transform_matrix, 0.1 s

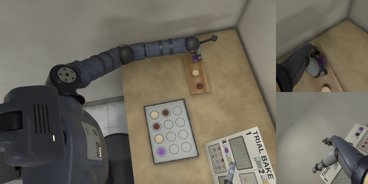R 556 -246 370, 81 56 17, 55 -83 11, 96, tips 15 -12 123, 21 106 124, 4 106 125, -13 107 122, -28 104 102. L 693 371 43, 23 -28 -93, -24 -94 23, 15, tips 17 -25 107, 17 -66 108, 6 -44 69, -10 -41 61, -21 -40 56. Camera 320 -185 1091, -1 40 -92, 95 -27 -12
right matrix: -0.205 0.550 0.809 0.556 -0.007 -0.828 0.561 -0.246 0.979 0.109 0.174 0.370; gripper: 0.096; thumb: 0.015 -0.012 0.123; index: 0.021 0.106 0.124; middle: 0.004 0.106 0.125; ring: -0.013 0.107 0.122; little: -0.028 0.104 0.102
left matrix: 0.944 -0.238 0.228 0.693 -0.170 -0.944 -0.282 0.371 0.283 0.227 -0.932 0.043; gripper: 0.015; thumb: 0.017 -0.025 0.107; index: 0.017 -0.066 0.108; middle: 0.006 -0.044 0.069; ring: -0.010 -0.041 0.061; little: -0.021 -0.040 0.056

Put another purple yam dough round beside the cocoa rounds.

right matrix: -0.205 0.550 0.810 0.556 -0.007 -0.828 0.561 -0.246 0.979 0.110 0.174 0.370
left matrix: 0.944 -0.238 0.228 0.688 -0.170 -0.944 -0.282 0.365 0.283 0.228 -0.932 0.046; gripper: 0.013; thumb: 0.017 -0.026 0.106; index: 0.018 -0.063 0.108; ring: -0.010 -0.041 0.062
